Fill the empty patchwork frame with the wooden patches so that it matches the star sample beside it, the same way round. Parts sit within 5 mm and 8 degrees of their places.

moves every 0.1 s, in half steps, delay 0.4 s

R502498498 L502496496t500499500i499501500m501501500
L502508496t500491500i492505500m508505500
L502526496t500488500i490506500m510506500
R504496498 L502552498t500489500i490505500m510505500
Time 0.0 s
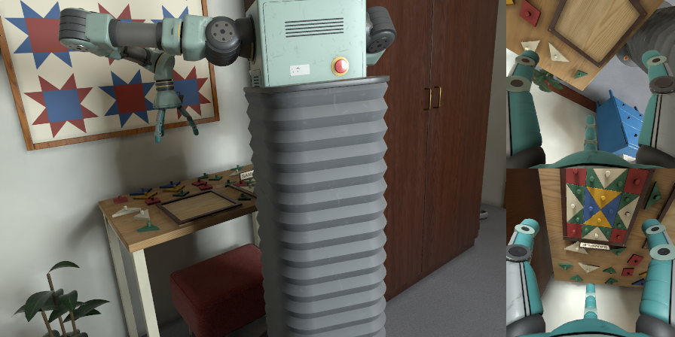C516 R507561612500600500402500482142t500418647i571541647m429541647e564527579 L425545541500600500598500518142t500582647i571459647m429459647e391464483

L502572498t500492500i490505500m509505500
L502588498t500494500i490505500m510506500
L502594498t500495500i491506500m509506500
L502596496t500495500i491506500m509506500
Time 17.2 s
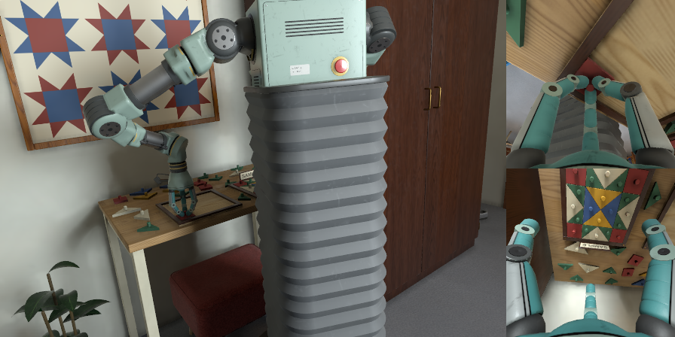C516 R507561612500600500402500482142t500418647i571541647m429541647e564527579 L429612528500600500479501598007t500511646i510494646m490494646e400520473

Lt500504500i503498500m496498500
Lt500506500i505497500m495497500
Lt500506500i505497500
Lt500505500m498499500
Lt500504500i501499500
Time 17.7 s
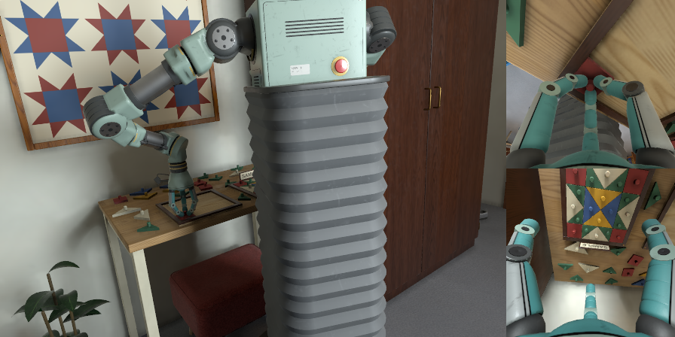C516 R507561612500600500402500482142t500418647i571541647m429541647e564527579 L429612528500600500479501598014t500515646i513493646m487492647e400520473

Lt500501500
Lt500499500i498501499m502501499
Lt500494498i494503497m506504497
Lt500492497i490506495m510506495
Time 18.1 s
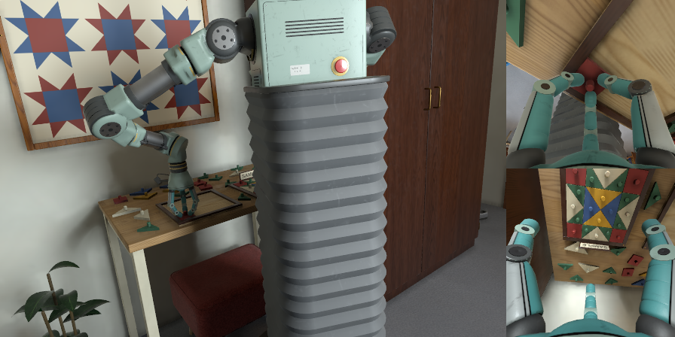C516 R507561612500600500402500482142t500418647i571541647m429541647e564527579 L429612528500600500479501598023t500520646i517490646m483491646e400520473

Lt500493497i491505496m509505496
Lt500495498
Lt500497499i497502499m503501499
L502494498t500499500i499501500m501501500
L502492498t500501500i500500499m500500499
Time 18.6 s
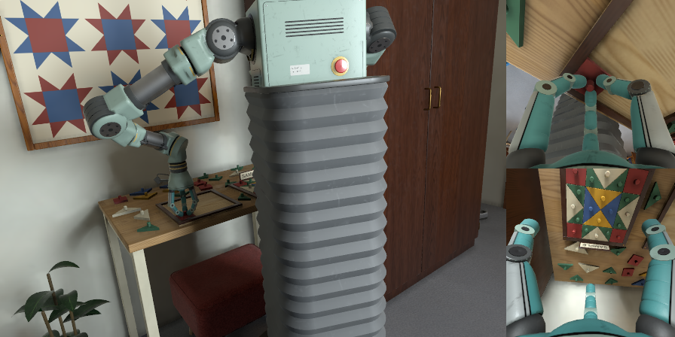C516 R507561612500600500402500482142t500418647i571541647m429541647e564527579 L429612528500600500479501598013t500516644i512493644m489494644e400520473

L502490498t500501500i501500500m499500500
Lt500501500i501499500m499499500
hold
hold
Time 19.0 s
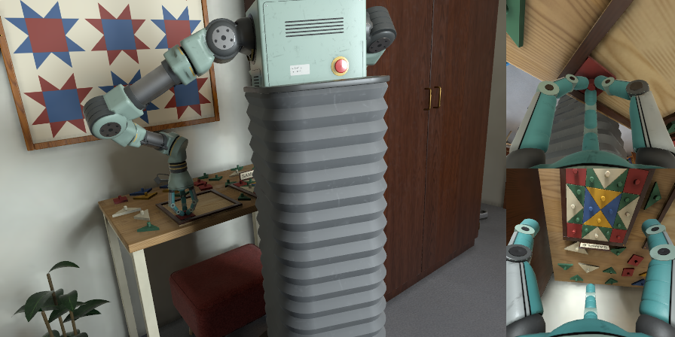C516 R507561612500600500402500482142t500418647i571541647m429541647e564527579 L429612528501600500479501598009t500515644i510494644m490495644e400520473

L502498498t500501501i502499501m497498501
Lt500503501i504498502m495497502
Lt500503501i505497502m494497502
Lt500503501i505497502m495497502
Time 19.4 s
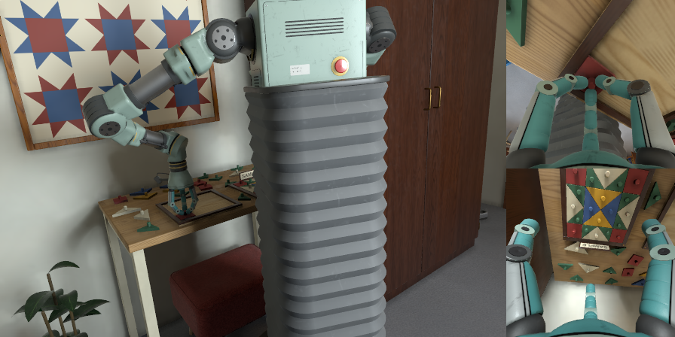C516 R507561612500600500402500482142t500418647i571541647m429541647e564527579 L429611528500600500479501598012t500516645i511493644m489494644e400519473

Lt500502501
hold
L502494498
L502480500t500497499i496502498m504502498
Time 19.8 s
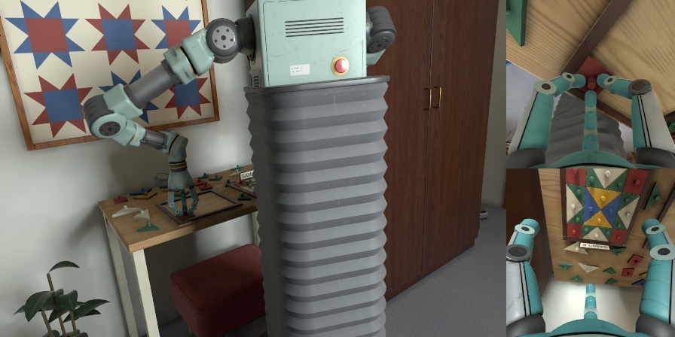C516 R507561612500600500402500482142t500418647i571541647m429541647e564527579 L429611528500600500479501598021t500519646i515491645m484491645e400519473

L502464508t500498500i499501500m501501500
L505450538t500498499i497502499m503502499
L507446576t500495498i494504497m506504497
L510454618t500499500i499500500m501500500
L514468646t500497499i497501499m503501499
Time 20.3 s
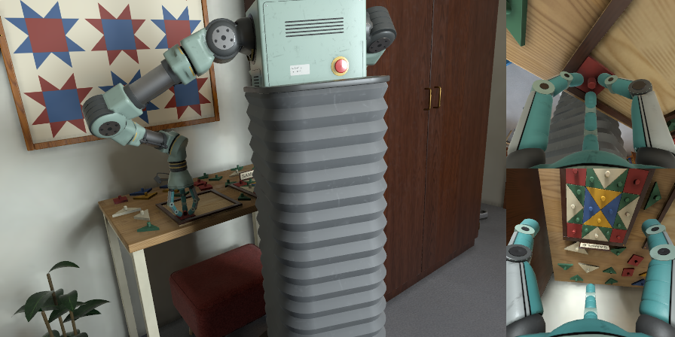C516 R507561612500600500402500482142t500418647i571541647m429541647e564527579 L429610528501600500479501598024t500520646i517490646m483490646e400519473

L516482664t500503502i504498503m496498503
L517490670e542544647
L515494672502500502500e542518659
L515494672m499499500e546496663
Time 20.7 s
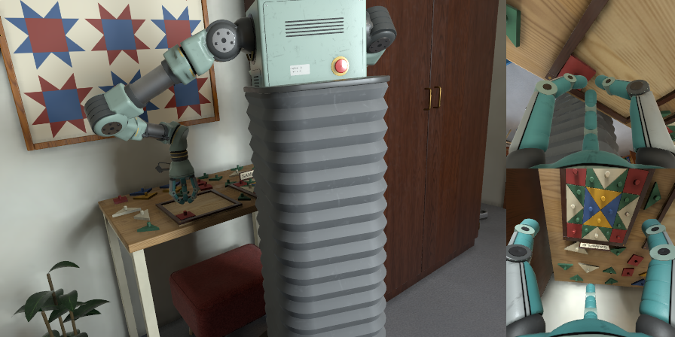C516 R507561612500600500402500482142t500418647i571541647m429541647e564527579 L430602542500600500479500598015t500516645i513492644m487493645e401523485

L513494672e556488663
L513496672e570482661
L511500668
L512502656
